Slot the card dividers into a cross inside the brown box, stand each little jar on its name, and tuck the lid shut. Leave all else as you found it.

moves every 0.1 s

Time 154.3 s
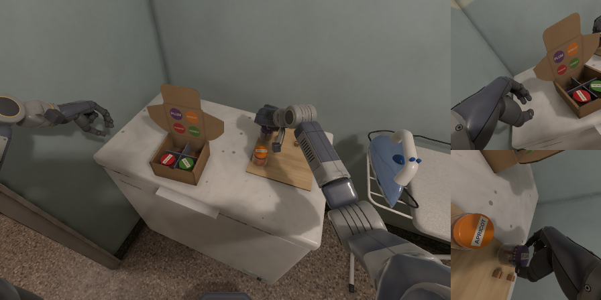C549 R540644403528582550413500550028t516516624i515575626m506544564r490541557l479541552e572618295 L406618368525596514474521406017t515469624i524437626m506437625r490460566l478461559e386600264 E500549

R484474477500493500500m500501499r500501499l500501499e506501496
R476478468500490500500
R472481464500488500500
R471482462500487500500
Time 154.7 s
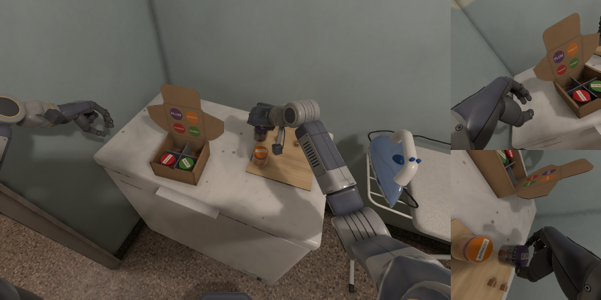C549 R530634390521582554407500537029t516516624i516575626m506545563r490542556l478542551e574620291 L406618369525596514474521406017t515469624i524437626m506437625r490460566l478461559e386600264 E500549

R471482462499487500500
R471483462499487500500
R470483463500487500500
R469484466500488500500
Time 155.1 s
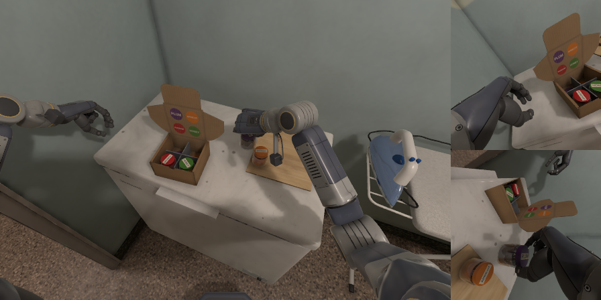C549 R517626374510581557402500518029t516516624i516575626m506545563r490542556l478542551e573623288 L406618369525596514474521406017t515469624i524437626m506437625r490460566l478461559e386600264 E500549

R467487472499488500500
R463493486499487500500
R460498500500487501500
R457502510500488501500
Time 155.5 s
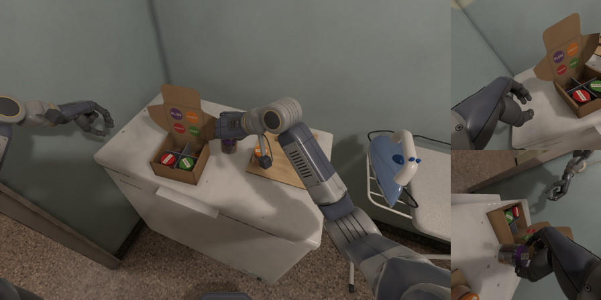C549 R500623368499582557400500499029t516516624i516575626m506545563r490542556l478542551e569620293 L406618369525596514474521406017t515469624i524437626m506437625r490460566l478461559e386600264 E500549

R456504514500488500500
R455505516500488500500
R455505516501487501500
R455504516501487501500
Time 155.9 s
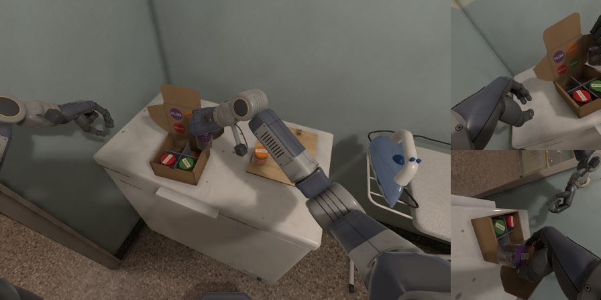C549 R479626374489582556402500480029t516516624i516575626m506545563r490542556l478542551e559612303 L406618369525596514474521406017t515469624i524437626m506437625r490460566l478461559e387600264 E500549

R456504516501488501500
R457504516501488501500
R460504515500489501500
R470502510500492500500
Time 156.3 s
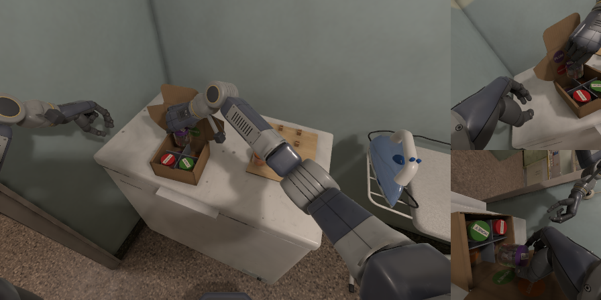C549 R459629381478582553407500463029t516516624i516575626m506545563r490542556l478542551e543600310 L406618369525596514474521406017t515469624i524437626m506437625r490460566l478461559e387600264 E500549

R482501505501495500500
R493499502
hold
hold
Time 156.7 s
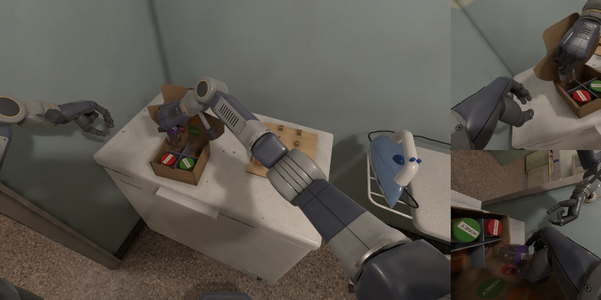C549 R454629383476582552409500458029t516516624i516575626m506545563r490542556l478542551e537595311 L406618368525596514474521406017t515469624i524437626m506437625r490460566l478461559e387600264 E500549

hold
hold
hold
R501510498
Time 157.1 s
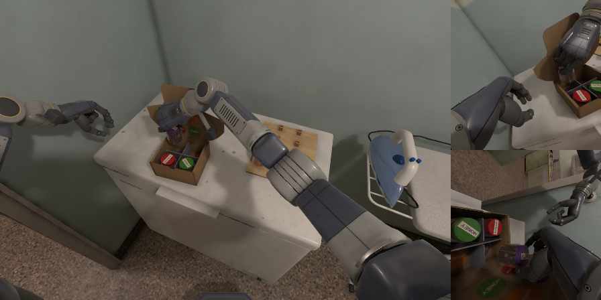C549 R454629383476582552409500459029t516516624i516575626m506545563r490542556l478542551e537595311 L406618368525596514474521406017t515469624i524437626m506437625r490460566l478461559e387600264 E500549

R501522498
R502534498
R501538499
R501535498
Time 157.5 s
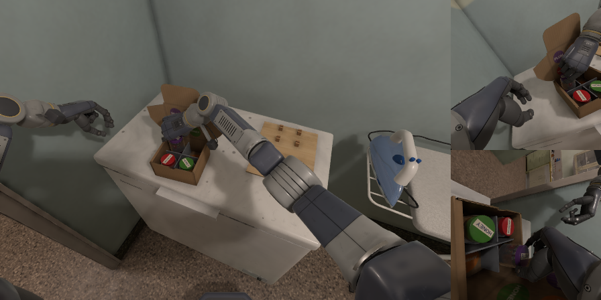C549 R454643383476582552409500459029t516516624i516575626m506545563r490542556l478542551e535599309 L406618369525596514474521406017t515469624i524437626m506437625r490460566l478461559e387600264 E500549

R501526498
R502516497
R502509497
R501503498
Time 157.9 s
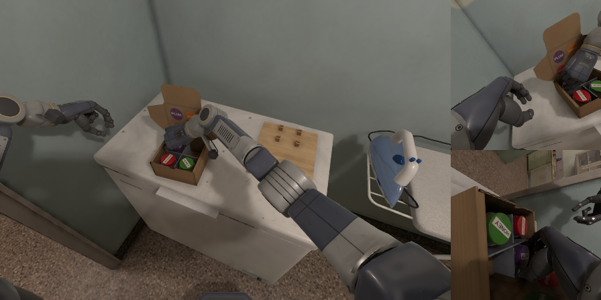C549 R454652383476582552409500458029t516516624i516575626m506545563r490542556l478542551e533600307 L406618368525596514474521406017t515469624i524437626m506437625r490460566l478461559e387600264 E500549

R501500499t500512498i501489498r500501500
Rt500504500i500496500
Rt500499500i500501500r500499500
Rt500498500i500502500r500499500
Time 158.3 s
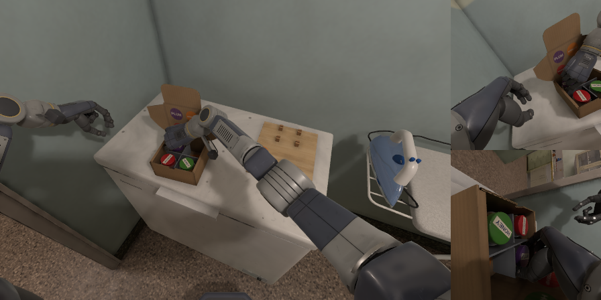C549 R453652383476582552409500459030t516515625i515576626m506545563r490542556l478542551e532600308 L406618369525596514474521406017t515469624i524437626m506437625r490460566l478461559e387600264 E500549

Rt500497500i500503500
Rt500496500i500504500
hold
hold
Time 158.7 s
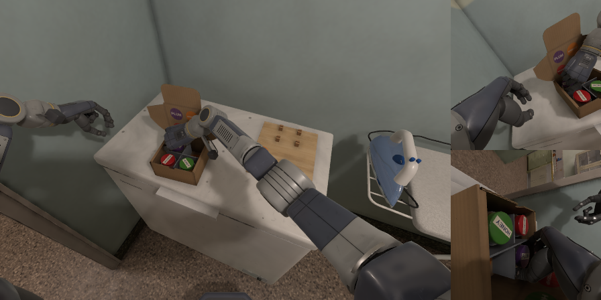C549 R454653383476582552409500459036t515511625i515580626m506545563r490542556l478542551e532600307 L406618369525596514474521406017t515469624i524437626m506437625r490460566l478461559e387600264 E500549

Rm500500501
Rt500501500m500499504r500499502l500498502
Rm500500506r500499506l501497503
Rt500502500m500500506l501498505
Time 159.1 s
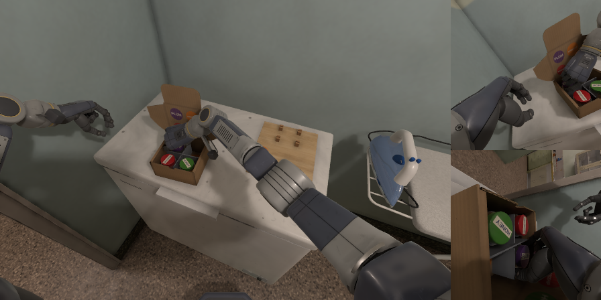C549 R454653383476582552409500459036t515511625i515581626m506544567r491541559l478540553e532600308 L406618369525596514474521406017t515469624i524437626m506437625r490460566l478461559e387600264 E500549

Rm500500506
Rm500499505r500500502l500500502
Rr500500502l500500502
R502498497
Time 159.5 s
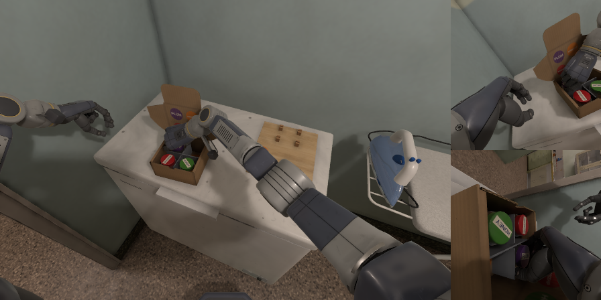C549 R454653383476582552409500459035t515512625i515581626m506544573r491541563l479539556e532600308 L406618369525596514474521406017t515469624i524437626m506437625r490460566l478461559e387600264 E500549

Rm500500501r499500502l500500502
R502498498r499500502l500500502
Rr500500502
hold
hold
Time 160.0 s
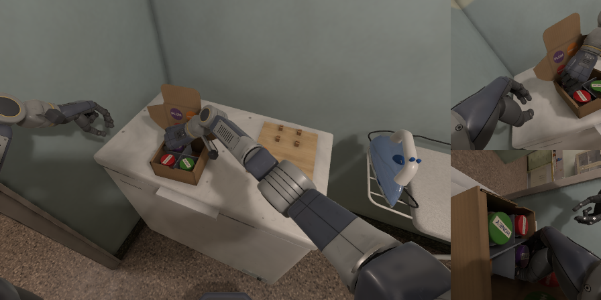C549 R454652383476582552409500459035t515512625i515581626m506544574r490541566l478539559e533600307 L406618369525596514474521406017t515469624i524437626m506437625r490460566l478461559e387600264 E500549

R502493498
R503487497t500496500i500505500
R510482494500502500500t500494500i500506500e520507501
R519479490500506500500
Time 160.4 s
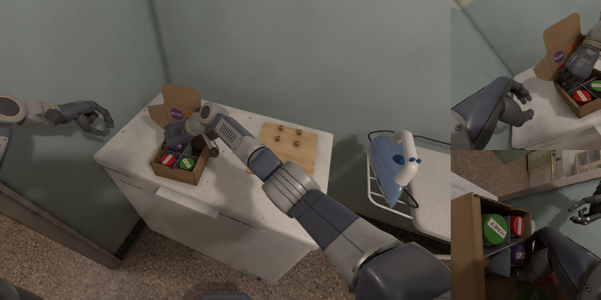C549 R456648382477582553408500460040t515509625i515585626m506544574r490541566l478539559e537602308 L406618369525596514474521406017t515469624i524437626m506437625r490460566l478461559e387600264 E500549

R529483484500510500500
R536488479500512500500
R540490476500514501500
R543489475500515501500
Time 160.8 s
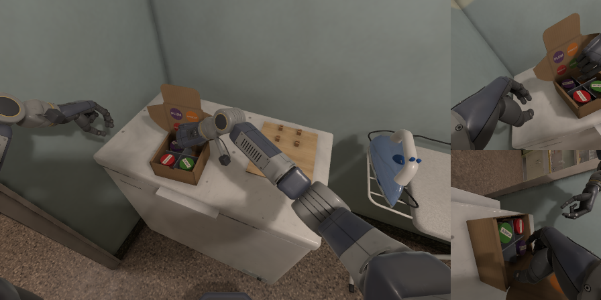C549 R470642375486582556403500477043t515507625i515587626m506544574r490541566l478539559e555615301 L406618369525596514474521406017t515469624i524437626m506437625r490460566l478461559e387599264 E500549

R545490474500516500500
R545490475500516500500
R545491476499516500500
R546492478499516499500
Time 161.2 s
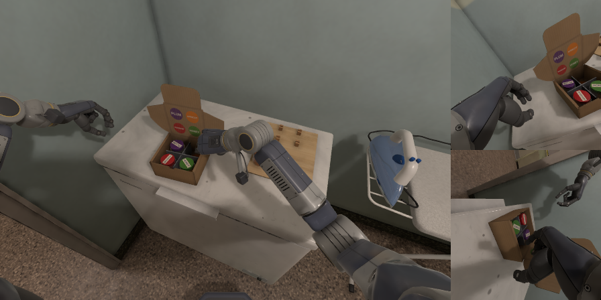C549 R491638364500582558400499501043t515507625i515587626m506544574r490541566l478539559e566626287 L406618369525596514474521406017t515469624i524437626m506437625r490460566l478461559e387599264 E500549

R546496488500516499500
R546501501500517499500
R546506512499517500500
R546509520499516500500
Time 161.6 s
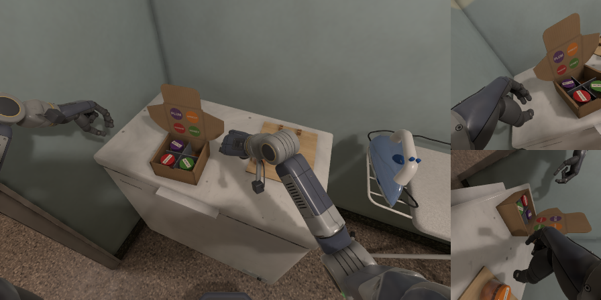C549 R511638364514582555403499526043t515507625i515587626m506544574r490541566l478539559e568631277 L406618369525596514474521406017t515469624i524437626m506437625r490460566l478461559e386599265 E500549

R545511524500515499500
R542510523501515499500
R534508518500512500500
R523505512500508500500
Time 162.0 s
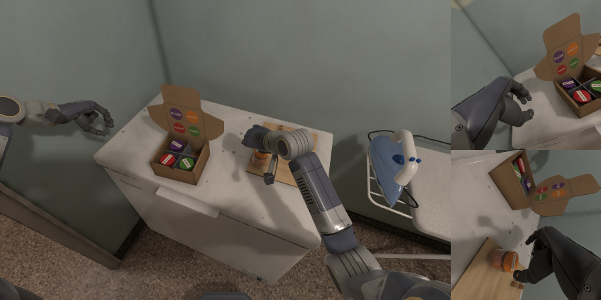C549 R529642374526582551411500546043t515507625i515587626m506544574r490541566l478539559e570631275 L406618369525596514474521406017t515469624i524437626m506437625r490460566l478461559e386599264 E500549

R513502506501505500500
R505500501
R501499499500500500500
hold
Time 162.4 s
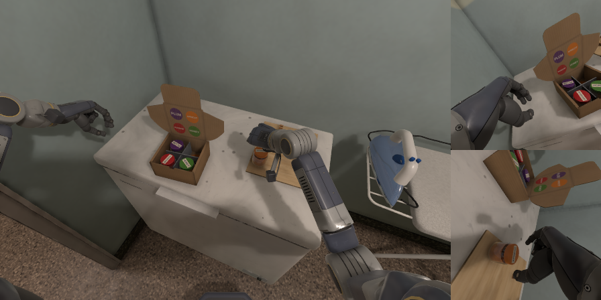C549 R532643376528582550413499550043t515507625i515587626m506544574r490541566l478539559e570631275 L406618369525596514474521406017t515469624i524437626m506437625r490460566l478461559e386599264 E500549

Rt500502500
R501503499t500503500
R501507498t500507500i500495500m500500499r500500499l500500499
R500511498t500501500i500497500m500500501r500499500l500500501
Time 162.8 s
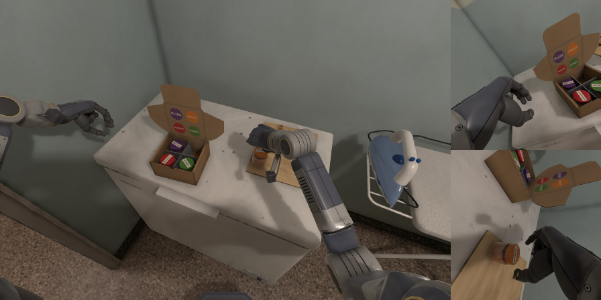C549 R532644376528582550413499550039t515510625i515586626m506544574r490541566l478539559e570632275 L406618369525596514474521406017t515469624i524437626m506437625r490460566l478461559e386599264 E500549

R499515499500500499500t500504500i500497500m499500500l501500500
R500515499t500498500i500501500m500500501r500500501l501500501
R500511499
R501506499
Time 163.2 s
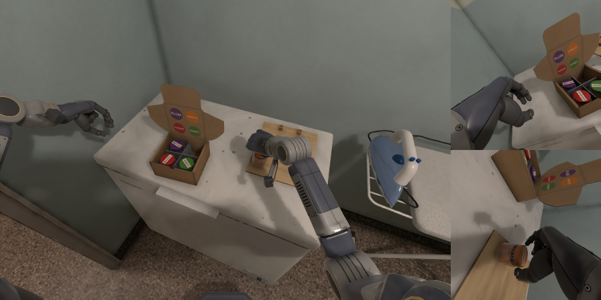C549 R532650376529582550413500550038t515511625i515584626m506544575r490540566l479539560e569633273 L406618369525596514474521406017t515469624i524437626m506437625r490460566l478461559e386599264 E500549

hold
hold
Rt500505500i500496500
hold
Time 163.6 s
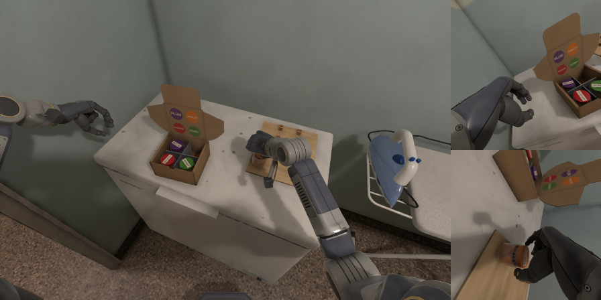C549 R532651376529582550413500550036t515512625i515582626m506544575r490540566l479539560e569633272 L406618369525596514474521406017t515469624i524437626m506437625r490460566l478461559e386599264 E500549

hold
Rt500504500i500495500
hold
Rt500503500i500495500
Rt500500499i500498500
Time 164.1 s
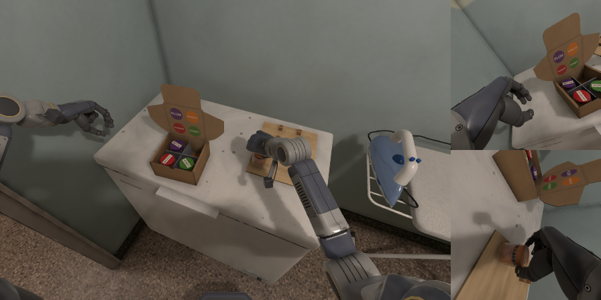C549 R532651376529582550413500550030t515516625i515578626m506544575r490540566l479539560e569633272 L406618369525596514474521406017t515469624i524437626m506437625r490460566l478461559e386599264 E500549

Rt500506499i500493499m500500498r500500498l500500499
Rt500512499i501487498m500500497r500500497l500500497
Rt500515498i501485497m500500497
Rm500500497r500500497l501500497
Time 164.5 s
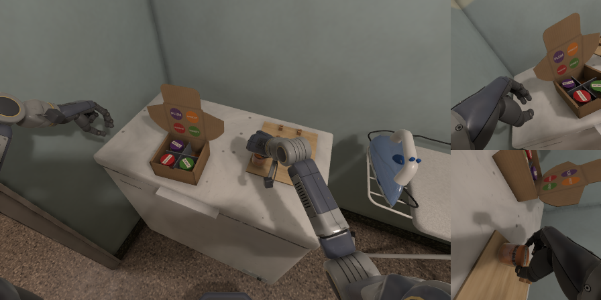C549 R532651376529582550413500550028t515517624i515576625m506544572r490540564l479539557e569633272 L406618369525596514474521406017t515469624i524437626m506437625r490460566l478461559e386599264 E500549

Rt501516497i502484497m500500497r500500497l501501497
Rm500500497
Rm500500497r500500497l500500498
Rt501515498m500500497l500500498
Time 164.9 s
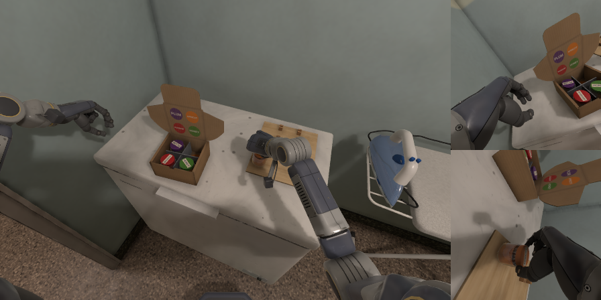C549 R532651376529582550413500550028t515517624i515576625m506544568r491540560l479540554e569633272 L406618369525596514474521406017t515469624i524437626m506437625r490460566l478461559e386599264 E500549

Rm500500497r500500497l500500498
hold
R500500499m500500497r499501498l500501499
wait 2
R499495499500501500500m500501499r500501499l500501499
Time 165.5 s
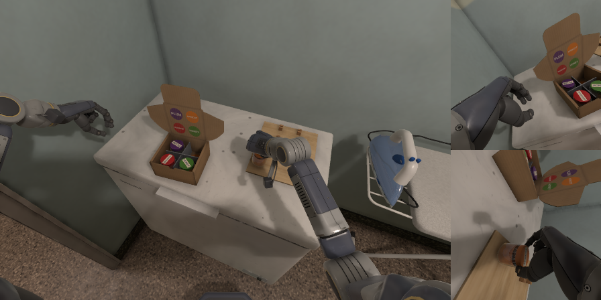C549 R532651376529582550413500550028t515517624i515575625m506544563r490541557l479541552e569633272 L406618369525596514474521406017t515469624i524437626m506437625r490460566l478461559e386599264 E500549

R496488497
R488477494500503500500
R478470489500506500500r500502499
R467468484500508500500
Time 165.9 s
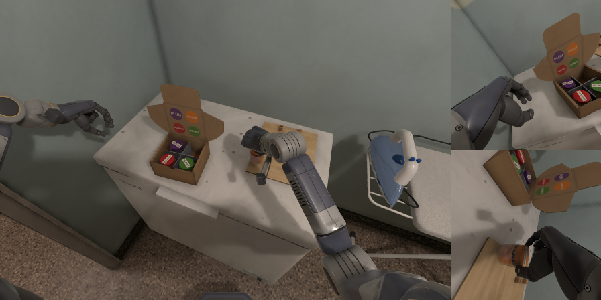C549 R526643373531582548416500554028t515517624i515576625m506545563r490542556l478541551e567632276 L406618369525596514474521406017t515469624i524437626m506437625r490460566l478461559e386599264 E500549

R461470482500509500500
R458472485501510500500
R456476490500511500500e480484531
R454485501500511500500
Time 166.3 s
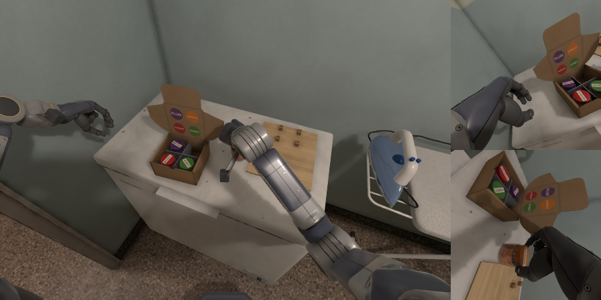C549 R508631367538582543425501566028t515517625i515576625m506545563r490543556l478541551e560627286 L406618369525596514474521406017t515469624i524437626m506437625r490460566l478461559e387599264 E500549

R452492511500510500500
R450497516500510501500
R450498518501510501500
R451499519501509500500
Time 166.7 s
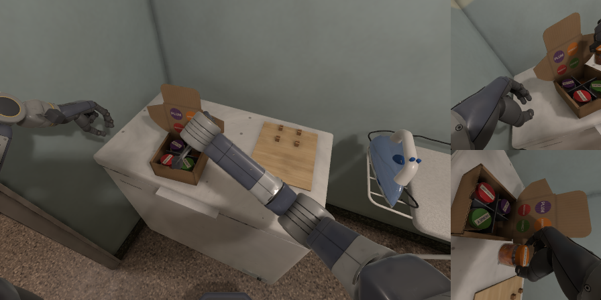C549 R486629373545582536437501577028t515517625i515576625m506545563r490543556l478541551e543616299 L406618369525596514474521406017t515469624i524437626m506437625r490460566l478461559e387600264 E500549

R454499518500509500500
R466499513500507501500
R479498508501504501500
R492499503
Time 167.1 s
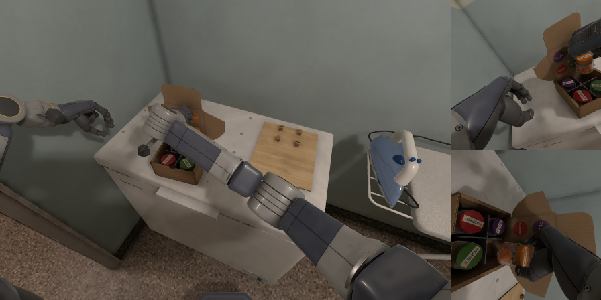C549 R470629379549582531446501584028t516517625i515576625m506545563r490543556l478541551e527603303 L406618369525596514474521406017t515469624i524437626m506437625r490460566l478461559e387600264 E500549

R499499500
R502499499500500501500
hold
R501500499
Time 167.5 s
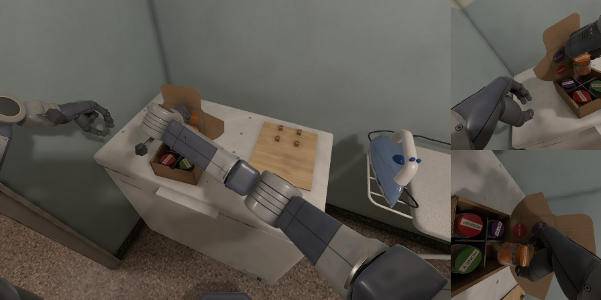C549 R469629379548582531446500584028t516517625i515576625m506545563r490543556l478541551e525603303 L406618369525596514474521406017t515469624i524437626m506437625r490460566l478461559e387600264 E500549

R501504498
R502509498
R503519498
R503529499
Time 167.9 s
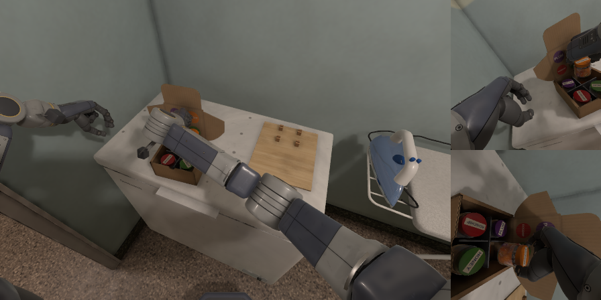C549 R470634379548582531446500584028t516517625i515576625m506545563r490543556l478541551e526605302 L406618369525596514474521406017t515469624i524437626m506437625r490460566l478461559e387600264 E500549

R502534499
R501532498
R501526498
R501518499
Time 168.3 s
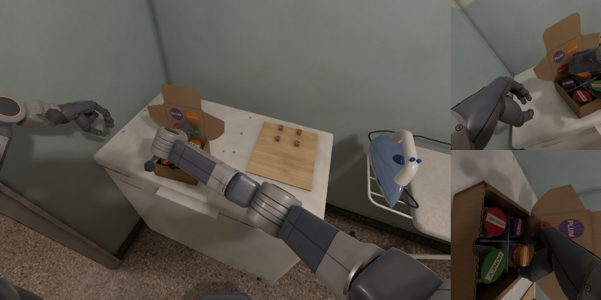C549 R470649379548582531446500584028t516517625i515576625m506545563r490543556l478541551e526608299 L406618369525596514474521406017t515469624i524437626m506437625r490460566l478461559e387600264 E500549

R501511498
R501506498
R501502499
R501500499t501512498i501488498
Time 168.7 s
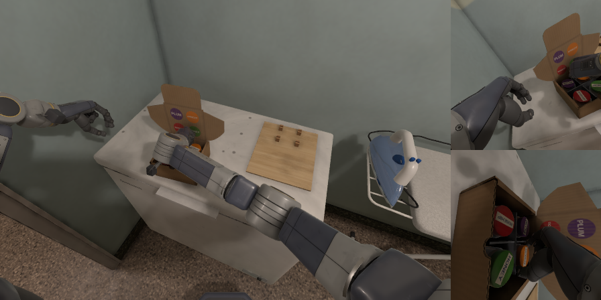C549 R470652379548582531446500584028t515517624i515576625m506545563r490543556l478541551e526609299 L406618369525596514474521406017t515469624i524437626m506437625r490460566l478461559e387600264 E500549

Rt500504500i500496500
Rt500499500i500501500
Rt500498500i500502500
Rt501497500i501503500
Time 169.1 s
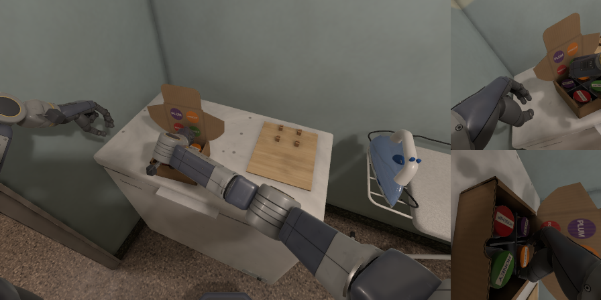C549 R470652379548582531446500584032t515514625i515578626m506545563r490543556l478541551e526609299 L406618369525596514474521406017t515469624i524437626m506437625r490460566l478461559e387600264 E500549

R502500499t501497500i501503500
Ri500502500
hold
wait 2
Lt500501500i500498500m500501500
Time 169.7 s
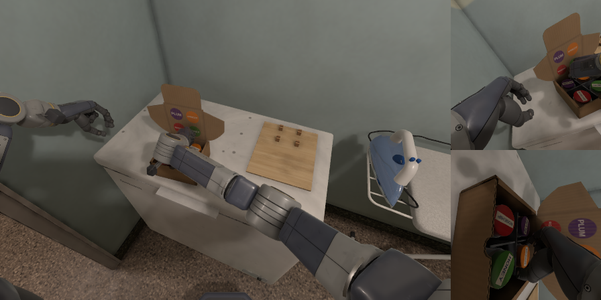C549 R470653379548582531446500584035t515512625i515580626m506545563r490543556l478541551e526609299 L406618369525596514474521406017t515469624i524437626m506437625r490460566l478461559e387600264 E500549

Lt500510502i499488502m499508494
Rm500499504r500498504l500500502 Lt499525502i496473502m499518476
Rt500501500m500498507r500499503l500499503 Lt500535500i493465499m500519459
Rm500499508r500498507l501498506 Lt501532497i494471496m501508462
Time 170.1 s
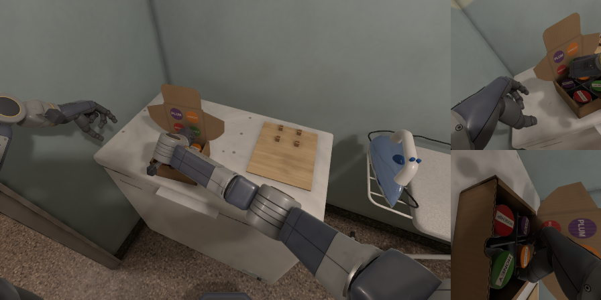C549 R470653379548582531446500584034t516512625i515580626m506543567r490542559l478541553e526609299 L406618369525596514474521406044t514492627i520410628m505456600r490460566l478461559e387600264 E500549

Rm500500506r500500504 Lt501520496i495484496m501502478
Rm500501504r500500504l500500503 Lm500501492
Rm500500503r500500502l500500502 Lm500500495
Rm500500502r500500502l500500502
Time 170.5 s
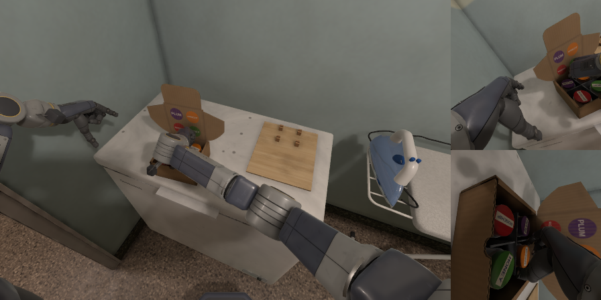C549 R470653379548582531446500584034t516513625i515580626m506543573r490541564l478540558e526609299 L406618369525596514474521406071t515512623i515394624m506458577r490460566l478461559e387600264 E500549

hold
Rr500499501
R501498499 L502498499t500490502i500504501
R501493499r500499501 L507493501500500498500t500482502i500511502
R502486498t500504500i500497500 L514486503499499496500t500483501i500512501
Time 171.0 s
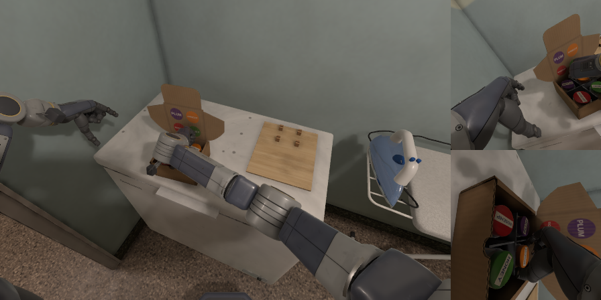C549 R470652379548582531446500584034t516513625i515580626m506543574r490540565l479540559e526609299 L407617369526595514474521406060t515503624i515400625m506457575r490460566l478461559e387599265 E500549

R504478495501501503500i500496500 L523475507499499494500t500488500i500513500
R507472491502503507500i500497500e514506502 L531467510499499492500t500488500i500511500
R512470486503504511500t500504499i500496499 L536463511498498491500t500484500i500512500
R515471482504505514500t499501500i499500500 L537462512498498490500t500486500i500513500e502481523
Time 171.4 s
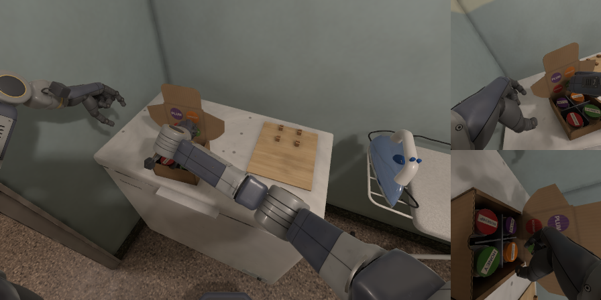C549 R472640376541586532449492586027t516517624i515576625m506543574r490540566l479540559e533612299 L420604374537592513479521405034t515485625i515416625m506457575r490460566l478461559e387594272 E500549

R516472480504506516500 L538464512498498490500t500490500i500512500
R516472480504507517500i500502500 L539470512498498490500t500499500i500512500
R516472480504507517500t500499500 L543480514498498489500t500499500i500505500
R516472480504506516500 L546490515498498489500e515500522
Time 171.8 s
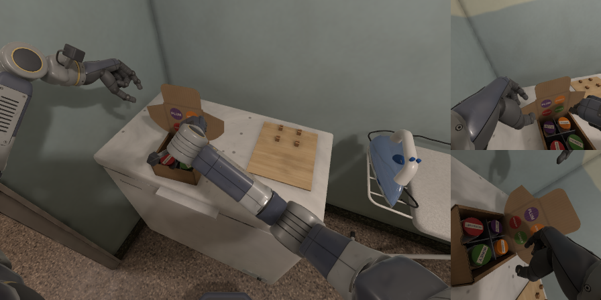C549 R478628368521592534462475589028t515517625i515577625m506543574r490540566l479540559e541621293 L437591380551585511485521403019t515478625i515430626m506457574r490460566l478461559e390589282 E500549

R516472480505506516500 L548497516499498490500t500495499i500504499m500500499r500500499e516501521
R515473480505507517500 L546500515499499491500t500497500i500503500m500499500r499500500e517502520
R516473479504507517500 L535500510499499493500t500496499i500504499m500500499l501500500
R515473479504506516500 L523499506500499496500t499500500i499500500m500500501
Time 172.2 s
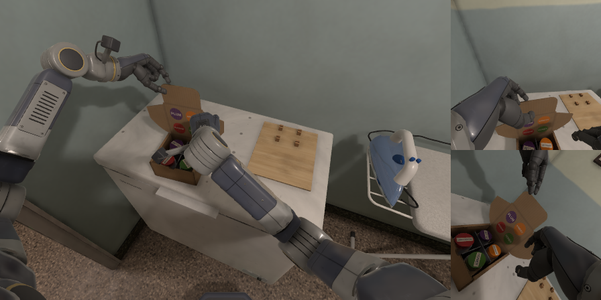C549 R484616359500592540479461590028t515517624i515577625m506543574r490540566l479540559e546627286 L456590387562578510490521403014t515474624i516433625m506456574r490460566l478461559e396590290 E500549

R515473480504506516500 L511499502500499498500t500496499i500504499m500500499
R515474480504506516500 Lt500502500i500498500m500500501r501500500
R514477485505506516500 Lt500496500i500503500m500500499r501500499
R511482492505506516500 Lt500502501i500498501m500500501r501500500
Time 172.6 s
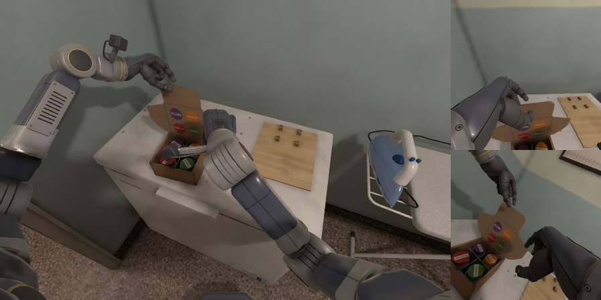C549 R490605352481587546498452588028t515517624i515577625m506543574r490540566l479540559e548631280 L459590388563577511491521403013t515473624i516433625m506457574r490460566l479461559e398590291 E500549

R507491505504506517500
R503499518504506517500
R499506527505506517500 Lr499500500
R498508531505507517500
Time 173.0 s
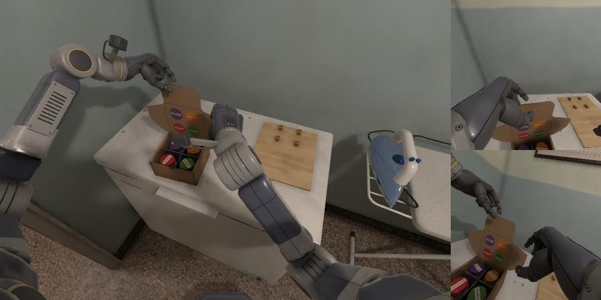C549 R490603359465576554519449584028t515517624i515577625m506543574r490540566l479540559e549633275 L459590388563577511491521403014t515474625i516432626m506457574r490460566l479461559e397590291 E500549

R498509532505506516500
R498509532505506516500
R498509531505506517500
R497507528504506516500
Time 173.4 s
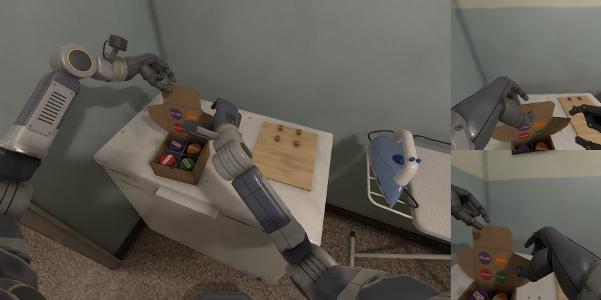C549 R488607374452562562539451578028t515517624i515577625m506543574r490540566l479540559e549633275 L459590388563577511491521403015t515474625i516432626m506457574r490460566l479461559e397590291 E500549

R498505521503504512500
R499503513503502507500
R501501505502501504500
R501500500
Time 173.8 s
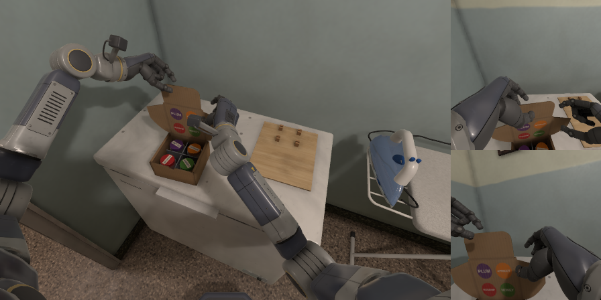C549 R487608381448553566548454575028t515517624i515577625m506543574r490540566l479540559e547632276 L459590388563577511491521403015t515474625i516432626m506457574r490460566l479461559e397590291 E500549

R501500499500501500500 L502499499
hold
hold
R500501502 L503502498
